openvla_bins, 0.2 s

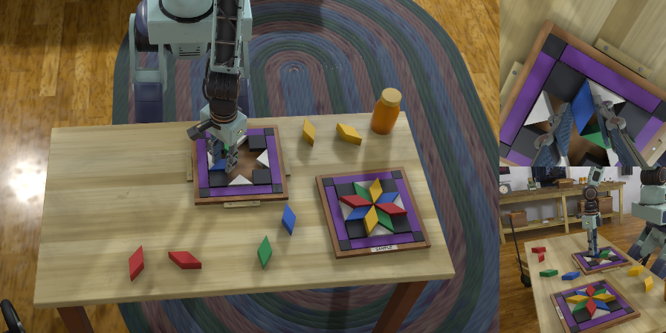R -66 -15 1590, -4 58 81, -78 -53 34, 31. Base. Camera 1334, 4 -58 -81

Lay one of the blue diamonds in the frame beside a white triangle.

128 128 128 128 128 128 85 128 128 128
